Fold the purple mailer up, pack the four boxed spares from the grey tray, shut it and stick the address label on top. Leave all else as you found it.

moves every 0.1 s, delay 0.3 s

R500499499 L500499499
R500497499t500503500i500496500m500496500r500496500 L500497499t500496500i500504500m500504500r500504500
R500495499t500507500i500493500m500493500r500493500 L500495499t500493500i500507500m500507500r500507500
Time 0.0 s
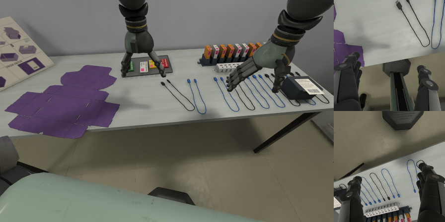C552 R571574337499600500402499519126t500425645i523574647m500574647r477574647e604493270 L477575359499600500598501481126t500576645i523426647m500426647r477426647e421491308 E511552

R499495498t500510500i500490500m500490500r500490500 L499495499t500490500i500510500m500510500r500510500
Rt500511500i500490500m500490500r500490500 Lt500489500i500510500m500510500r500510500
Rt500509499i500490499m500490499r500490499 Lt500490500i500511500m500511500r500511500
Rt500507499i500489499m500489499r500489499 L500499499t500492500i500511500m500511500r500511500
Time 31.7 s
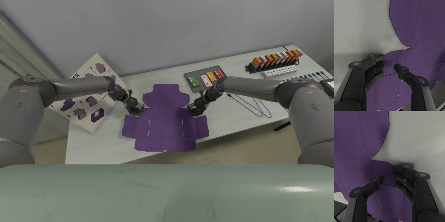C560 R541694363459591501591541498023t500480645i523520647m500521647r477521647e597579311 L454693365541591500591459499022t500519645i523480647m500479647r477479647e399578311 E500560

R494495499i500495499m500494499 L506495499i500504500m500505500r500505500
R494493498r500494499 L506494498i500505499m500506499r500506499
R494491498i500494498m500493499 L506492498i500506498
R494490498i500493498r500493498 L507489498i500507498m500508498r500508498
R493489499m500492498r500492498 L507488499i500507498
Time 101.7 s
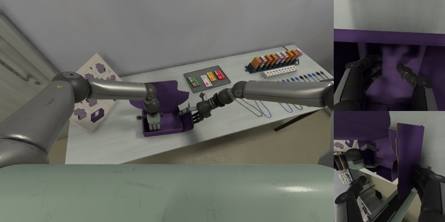C560 R526665340429570492569571508109t500436645i523563647m500563647r477563647e617567300 L480695340500600500492500600033t500526645i523476647m500475647r477476646e422581319 E500560

R515504502499500507500r500500501
R534515504499500508500i500501501
R539526504499500508500
R535532503499500507500
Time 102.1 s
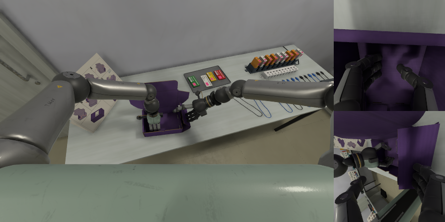C560 R523662340423563491562578507109t500436645i523561646m500562646r477561646e619568298 L480695340500600500492500600033t500526645i523476646m500475646r477475646e423581319 E500560

R525532503499500507500t500501500
R511528502500500506500m500501500
R494522499500500504500 Lr500499501
R482515497 Lm500499501
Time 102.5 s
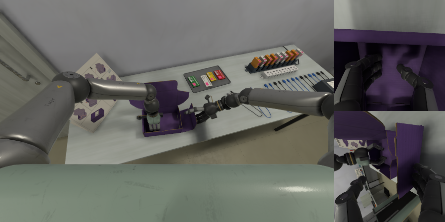C560 R538674341416553490553585506108t500436645i523562647m500561646r477562647e617576296 L480695340500600500492500600033t500526644i523476646m500475646r477476646e422581319 E500560

R477508497 Li500499501
R480500498500501501500
R486490499500501503500
R490484499499500505500
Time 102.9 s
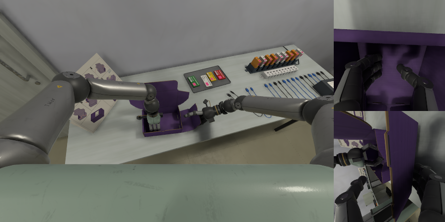C560 R532681341414550489550587506108t500437645i523562647m500562646r477562647e613583297 L480695340500600500492500600033t500526644i523475646m500476647r477476646e422581319 E500560

R490482498499500507500 Li500499500
R488484498499500509500m500499500 Lm500498500
R488487498499500512500i500499500r500499500 Lr500498500
R488490499498500513500
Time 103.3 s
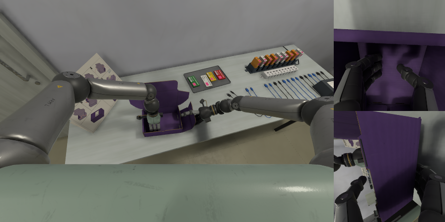C560 R527674340410542489542591505109t500437645i523563647m500563646r477563647e613583296 L480695340500600499492501600033t500526644i523475647m500476647r477476647e422581319 E500560

R490494499498500513500i500498500r500498500
R492497499499500510500t500502500i500499500r500499500 Lt500508503r500498501
R495500499t500505501i500497501m500496501r500496501
R496502499t500507501i500496501m500495501r500495501
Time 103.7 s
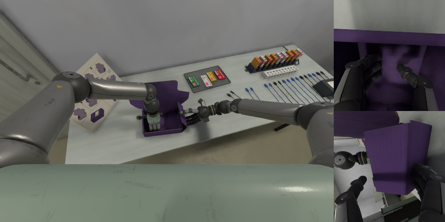C560 R523671340404527488526596503109t500437645i523563646m500563646r477563646e611589294 L480695340500600499492501600034t500526644i523475646m500475646r477475646e422581319 E500560

R496503499500500499500t500507501i500495501m500494501
R497503499t500507501i500496501m500495501r500496501 Lm500501500
R497503499500500499500t500506501i500496501m500495501r500496501
R497503499500500499500t500506501i500496501m500495501r500496501
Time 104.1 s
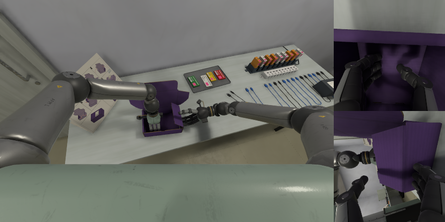C560 R521671340404524488524597503100t500442646i523560647m500560647r477560647e610591294 L480695340500600500492500600034t500526645i523475647m500474647r477475647e422581319 E500560

Rt500506500i500496500m500495500r500496500
Rt500507500i500496500m500495500r500495500 Lt500508502
Rt500507499i500495500m500494500r500495500
Rt500508499i500494500m500493500r500493500
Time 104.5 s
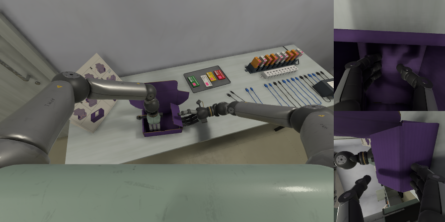C560 R521672340404526489525597503090t500448647i523557648m500556647r477556648e610591295 L480695340500600500492500600033t500526645i523475647m500475647r477475647e422581319 E500560

Rt500508499i500493500m500492500r500492500
Rt500508499i500492500m500491500r500491500
R495500499500500500500t500508499i500491500m500491500r500491500 Li500501500
R494501499500500499500t500508499i500490500m500490500r500490500
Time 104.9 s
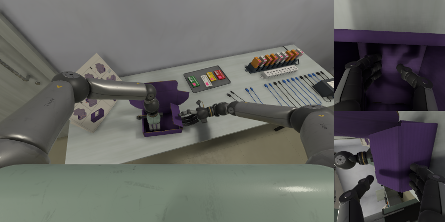C560 R521673339404526489526597503079t500456646i523554647m500553647r477553647e610591294 L480695340500600500492500600033t500526645i523475647m500475647r477475647e422581319 E500560

R493501499500500498500t500508499i500490500m500489500r500490500
R492501499501500497500t500491500i500495500m500496500r500496500
R491500499501500496500t500488500i500497499m500498500
R490501499501499494500t500491500i500495499m500496500r500495500 Li500499500
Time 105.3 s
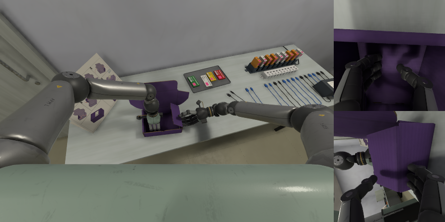C560 R521674339405530489530595503063t500465645i523547647m500546646r477547647e610590295 L480695340500600500492500600033t500526645i523476647m500475647r477475647e422581319 E500560

R489502499501499492500i500494499r500494500
R488503499502500489500t500502500i500497500r500496500
R487503498502500485500i500496501m500497501r500496501
R486504498502500482500t500508500i500496501m500495501r500496501
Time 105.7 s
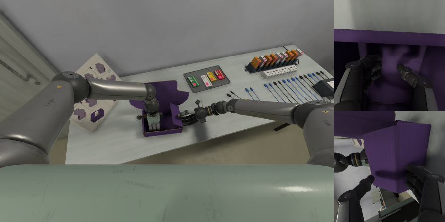C560 R519675339410542489542591505070t500456645i523544646m500543646r477544646e610586297 L479695340500600500492500600033t500526645i523475647m500475647r477475647e422581319 E500560

R486505498503500480500t500518497i500490500m500490500r500490500
R487505497503499479500t500512498i500494500m500493500r500493500
R487506497503499479500t500503499i500498500m500497500r500497500
R488506498504500479500t500495500m500500501r500501500
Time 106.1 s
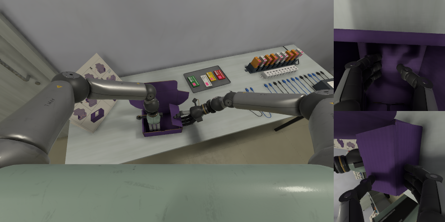C560 R517677339426567492567574508058t500465644i523540646m500540646r477540646e610578302 L480695340500600500492500600033t500526645i523475647m500475647r477475647e422581319 E500560

R490506497505501481500t500494501i500501500r500501500
R492507497507501483500
R495508496508500484500m500498500e479494515 Lt500508502r500498500
R497508496509501486500
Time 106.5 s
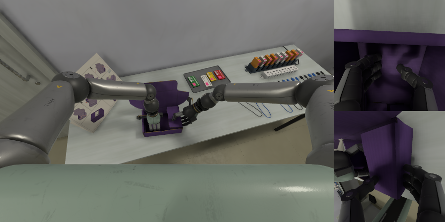C560 R515679339447585496584553510059t500464644i523540646m500541647r477541646e603572309 L480695340500600500492500600033t500526645i523475647m500475647r477475647e422581319 E500560

R498507497510501487500t500504500i500495500m500495499r500495500
R499506497510501488500 Li500501500
R501505497510502490500m500496500
R502505497510502491500t500504500i500496500m500496500r500496500
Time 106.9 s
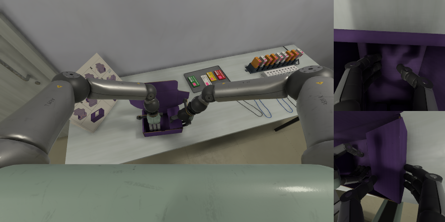C560 R514683338469594510594530515058t500463644i523539646m500539646r477539646e596571314 L480695340500600500492500600033t500526645i523475646m500475646r477474646e422581319 E500560

R502506497510502492500t500504499i500496500m500496500 Lr500499501
R502505498510502494500t500504500i500496500m500495500r500496500 Lr500500501
R504505498509502495500t500504500i500496500r500496500
R504505497509502495500m500496500r500496500
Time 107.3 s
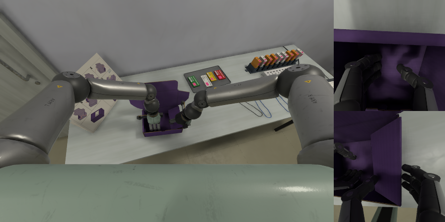C560 R515685337481595525598516516051t500467644i523535646m500535646r477536646e591572316 L480695340500600500492500600033t500526645i523475646m500475646r477474647e423581319 E500560

R504503498509501496500t500504500i500497500m500496500r500496500
R505503498509501497500t500504500i500496500m500496500
R506503498510502497500r500497500 Lt500507502
R506503498510502497500t500505499i500497500m500497500
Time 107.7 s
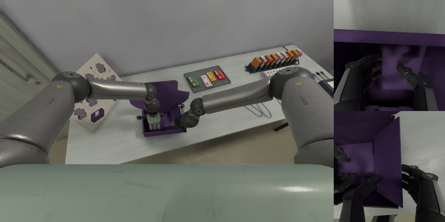C560 R516686337487592537599508515045t500469644i523532646m500531646r477532646e589575317 L480695340500600499492501600034t500526645i523476646m500475646r477475647e423581319 E500560

R507503499509501498500t500506499
R506503500507501499500t500507499i500498500m500498500r500498500
R504503500504501499500
R502503500i500498500m500498500r500498500 Lt500506502
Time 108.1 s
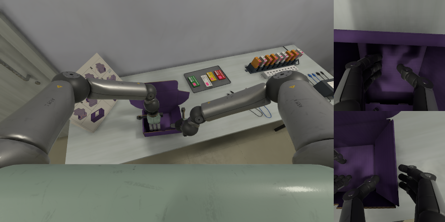C560 R519688336491586550599503513042t500468645i523529646m500528646r477529646e588578316 L480695340501600499492501600034t500526645i523476646m500475646r477475647e423581319 E500560

R501504501t500506499r500498500
R501504501t500506499i500498500m500498500r500498500
R501504500i500498500m500498500r500498500e501504498
R501504500r500498500e503507496
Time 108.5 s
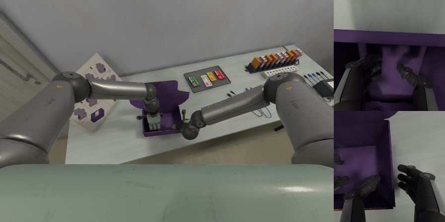C560 R519689336492585552599502513037t500471645i523527646m500526646r477527646e587579316 L480695340501600499492501600034t500526645i523476646m500475646r477475647e423581319 E500560

Rt500505500i500498500e505507495 Lr500501500
Rt500505499m500499500r500498500 Li500499500
Rt500507498i500497499m500497499r500497499
Rt500508498i500497499m500496499r500497499
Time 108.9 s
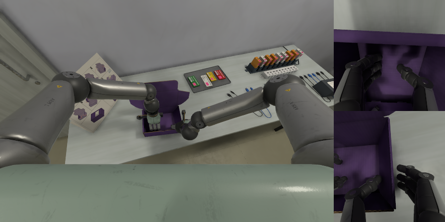C560 R519690336491585552599502513033t500474644i523525646m500524646r477525646e588581315 L480694340501600499492501600034t500526645i523476646m500475646r477475647e423581319 E500560

Rt500509498i500497499r500497499
Rt500509498i500497500m500497500r500497500
Rt500510498i500497500m500497500r500497500
Rt500511497i500497500m500497500r500497500
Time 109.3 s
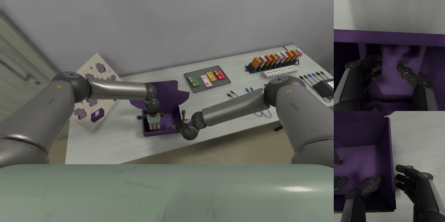C560 R519690336491585552599502513029t500475644i523522645m500521645r477522645e589581314 L481695340501600500492500600034t500526645i523475646m500475646r477475647e423581319 E500560

Rt500512496i500497499m500497499r500497499 Lt500505502
Rt500513496i500496499m500496499r500496499
Rt500514496
Ri500496499m500496499
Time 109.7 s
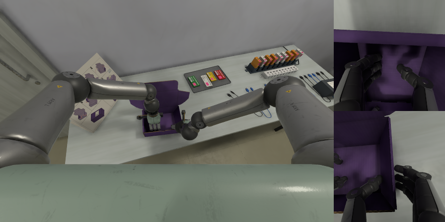C560 R519690336491585552599502513024t500477644i523519645m500519645r477519645e589581314 L481695340501600500492500600033t500526645i523475646m500475646r477475647e423581319 E500560

Rt500515495m500495499r500496499
Rt500516495i500495499r500495499
Rt500517494m500494499
Rt500517494i500495499r500495499 Lr500502500
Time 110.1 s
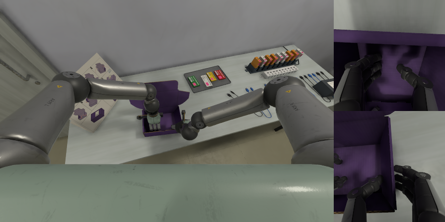C560 R519690336492585552599502513021t500479644i523518645m500517645r477518645e589581314 L481695340501600500492500600033t500526645i523475646m500475646r477475647e423581319 E500560

Rt500518493i500494499m500493498r500494499
Rt500519492i500493498r500493498
Rt500520492m500492498
Rt500521492i500493498r500493498
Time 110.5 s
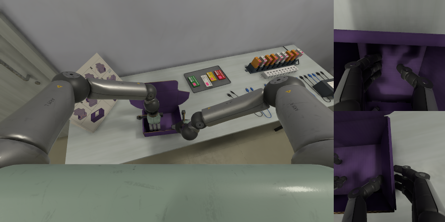C560 R519690336492585552599502513019t500480644i523516645m500516645r477517645e588581314 L481695340501600500492500600033t500526645i523475646m500475646r477475647e423581319 E500560

Rt500522491i500492498m500491498r500492498
Rm500491497
Rt500522489i500491497m500490496r500491497
Rt500523489i500490497m500489496r500490497 Lr500503500
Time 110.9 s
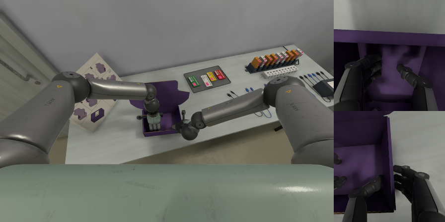C560 R519690336492585552599502513016t500482644i523515645m500515645r477516645e588581314 L480695340501600500492500600033t500526645i523475646m500475646r477475647e423581319 E500560

hold
Rt500524489i500490497
Rt500525488m500489497r500490497
Rt500526487i500489496m500489496
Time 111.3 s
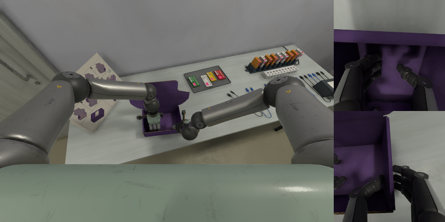C560 R519690336492585552599501513014t500482644i523514645m500514645r477514645e588581314 L480695340500600500492500600033t500526645i523475646m500475646r477475647e423581319 E500560

Rm500488496r500489496
Rt500526486i500488495m500487495r500488495 Lr500503499
hold
Rt500527485i500487495m500486495r500487495
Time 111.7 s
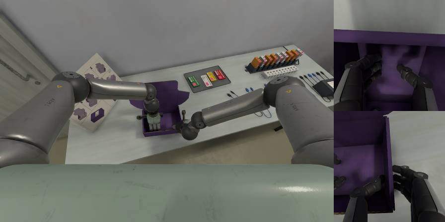C560 R519690336492585552599501513013t500484644i523514645m500514645r477514645e588581314 L480695340501600500492501600033t500526645i523475646m500475646r477475647e423581319 E500560

Lt500506502r500499500
Rt500529484i500487495 Lt500504502r500499501
L500497498t500501501
L501484498498499500500t500493498i500504499m500504499r500503499
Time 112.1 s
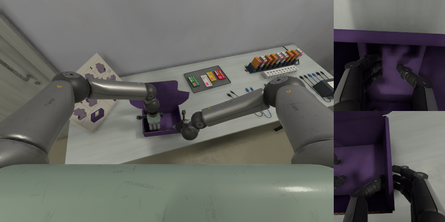C560 R519690336492585552599501513011t500484644i523513645m500513645r477513644e588581314 L480695340500600500492500600033t500526645i523475646m500475646r477477646e423581319 E500560

L502471500t500480493i500510498m500510498r500510498
L502466499500499500500t500471488i500515496m500515496r500515496
L502467498500499499500t500503501i500498501m500498501r500498501
L503467499501498498500t500508504i500497502m500497502r500497502
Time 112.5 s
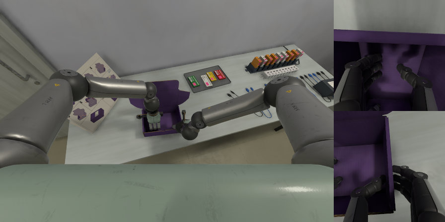C560 R519690336492585552599502513010t500485643i523513645m500513645r477513644e588581313 L481688339500600498491502600025t500521644i523478646m500478646r477479646e421577319 E500560

L507469501504498491500t500509506i500498502m500498502r500498502
L511470504507498482500t500501503i500503501m500503501r500503501
L515476505511499472500i500504500m500504500r500505500e442501475
L519482506515499465500t500497500i500504500m500505500r500505500e434514461
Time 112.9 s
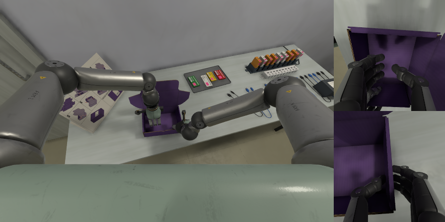C560 R519690336492585552599502513010t500486643i523513645m500513645r477513644e588581313 L483674339506600502488499599019t500517644i523480646m500481646r477481646e414571319 E500560

L521486507518498460500t500497500i500505500m500505500r500504500e439527451
L521488508518497459500t500497500m500505500r500504500e454533450
L522490510519497459500t500497500i500505500m500504500r500503500
L524491511520498460500t500496498i500502499m500502499r500503499
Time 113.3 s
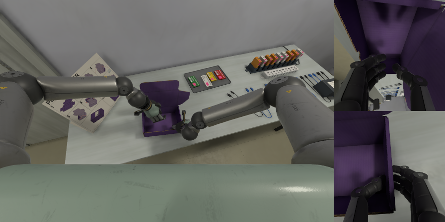C560 R520690336492585552599501513010t500486643i523513645m500513645r477513644e589581314 L494664343558578523481485597010t500514645i523486647m500487647r477487647e389576305 E500560

L532497510518498464500t500501500i500501500m500501500r500501500
L541504509515498470500t500498500i500503500m500503500r500503500
L543512506510498481500t500498501i500504500m500504500r500504500
L540519503t500497501i500504500m500504500r500505500
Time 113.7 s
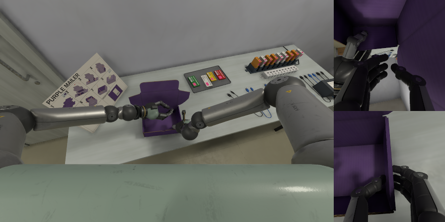C560 R520690336492585552599501513010t500486643i523513645m500513645r477513644e589581314 L507660349587529539467476591005t500512644i523489646m500489646r477490646e386594290 E500560

Ri500487495m500486494 L527516501t500496500i500505500m500505500r500504500
L511506500t500496500i500504500r500503500
L501501499500500500500t500493497i500503499m500503499r500503499
Lt500481490i500509495m500510495r500510495
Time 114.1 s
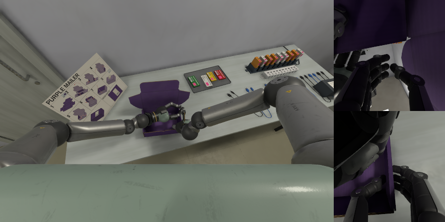C560 R519690336492585552599502513010t500486643i523513645m500513645r477513644e588581314 L520666350590516542463475589000t500510645i523493646m500493646r477494647e401609290 E500560

Lt500481490i500509496m500511495r500510496
L502503500t500489494i500504498m500508496r500505498
L503509501t500498499i500497502m500506498r500497502
L502511500t500503501i500493503m500504499r500494503
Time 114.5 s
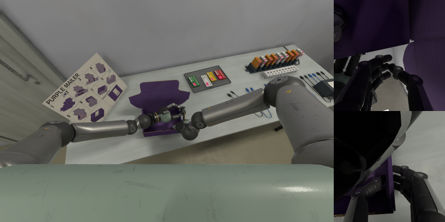C560 R519690336492585552599501513009t500486643i523513645m500513645r477513644e589581314 L521666351590516542463475589000t500503643i523502643m500492647r477503643e402609290 E500560

L500510499
L499509498t500501500
L497512498
Rt500522488i500488496m500488496r500490497 L495516498500500501500
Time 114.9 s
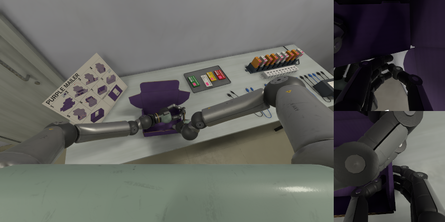C560 R519690336492585552599501513009t500486643i523513645m500513645r477512644e588581314 L522670351590515542463475589000t500507644i523498645m500492647r477499645e405611289 E500560

Rt500518490i500490496m500489496r500491497 L494520498i500496502
Rt500512494i500494498m500494498r500494498 L494523498
Rt500507496i500497499m500496499r500498499 L493526499
Rt500503498i500498500m500498499r500499500 L493527499t500498499
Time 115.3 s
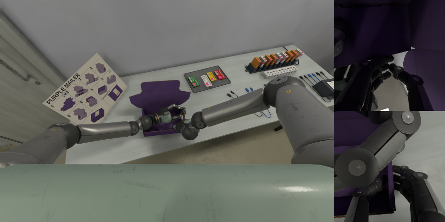C560 R520691337492585553599501512004t500490642i523512645m500512645r477512644e588581315 L522671352590514541463475590000t500507644i523502643m500493647r477498646e406612290 E500560

Rt500501499i500497499
Rt500499500i500497499m500497499r500499500 Lm500503499
Rt500501500i500496499m500495499r500497499
L495523500
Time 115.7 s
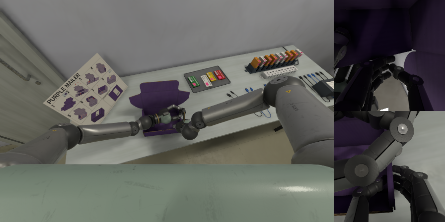C560 R520690337492585553599502513007t500489642i523514645m500514645r477514645e589581316 L521672353590514541463476590000t500507644i523504642m500493647r477498646e407613291 E500560

Rr500496499 Lt500498500m500504499
Rm500496499 L494524500
Rt500501500i500497499r500498500 L494526500
Rt500500501m500497499 L494528500
Rt500499501i500499500m500499500r500499500 L493529500t500497499
R501501502 L501501502500500500500t500498499r500499500
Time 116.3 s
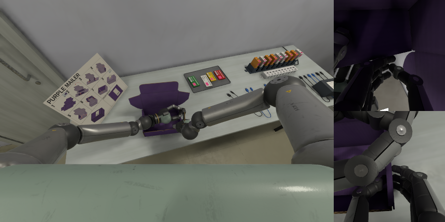C560 R520690338492585553599502513007t500489643i523513646m500513646r477513646e589581316 L521672353590514541463476590000t500507645i523504642m500493648r477498646e407613291 E500560

Lt500499500i500489505m500502499r500497501
Rt500502500m500498500 Lt500502500i500489504m500500499r500495501
Lm500499499r500495501
R499498497t500502499i500498500 Lt500502500i500493502
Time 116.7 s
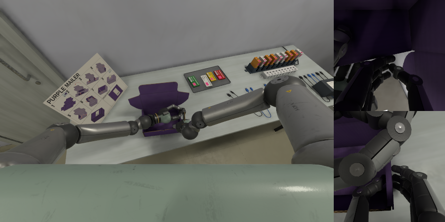C560 R520690337492585552599502513008t500488644i523513646m500513646r477513646e589581314 L522671352590515541463477590000t500507645i523500644m500493648r477497646e406612290 E500560

Rt500501500r500499500 L499501496t500499500i500496502m500502499r500501500
Rt500499500i500498500 L501493495502501502500t500493497i500499500m500506498r500505498
L493484494502501503500m500505498
Ri500499500 L472475494t500498498i500498500m500501499r500500499
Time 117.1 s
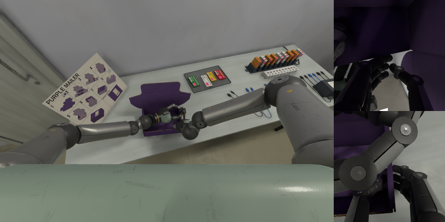C560 R520690336492585552599502513008t500488644i523513646m500513647r477513646e589581314 L521670351590515541463476590000t500509645i523497645m500492647r477494647e406612289 E500560

Ri500501500m500499499r500500501 L453474491503503504500t500503501i500495502m500499500r500495501
Ri500501500 L445480488507507510500t500509501i500490502m500494500r500490501
Ri500501500m500499500r500501500 L445490485510511517500t500505501i500495501m500498500r500494501e458454499
Ri500499500m500499500r500499499 L445498482513515523500t500507501i500494500m500495500r500493501e463450501
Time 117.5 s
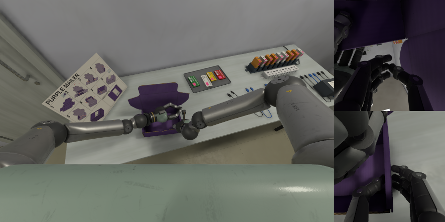C560 R519690336492585552599502513008t500487644i523513646m500512647r477513646e588581314 L510662349590518539466471590000t500507644i523495645m500492647r477495645e391603288 E500560

Rt500499500i500499500m500501500r500500499 L447503480515518527500t500502500i500498500m500498500r500498500
R501499499i500501500r500501500 L448506479515518529500t500505500i500495500m500495500r500495500
R502496499500498503500i500501500r500501500e509495498 L448506479516518529500t500502500i500498500m500498500r500498500
R502490499499494510500e527488492 L447506478516519529500t500506500i500495500m500495500r500495500
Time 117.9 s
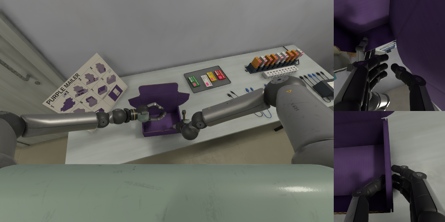C560 R520690336492585552599502513009t500486644i523513646m500513647r477513646e589581314 L484661340586544526503446584009t500514645i523488646m500487647r477487646e375583286 E500560

R504484498497490517500t500497500i500503500m500503500r500503500e545483483 L448506477515519530500t500503500i500498500m500498500r500498500
R504477499497487521500t500493500i500506500m500507500r500507500e553484474 L448506477515518530500t500505500i500495500m500495500r500495500
R503472500498486523500t500492500i500507500m500508500r500508500e550487469 L459505482513515524500t500507500i500493500m500493500r500493500
R503469501499486523500t500493500i500506500e544489467 L479503490507508513500t500506500m500494500
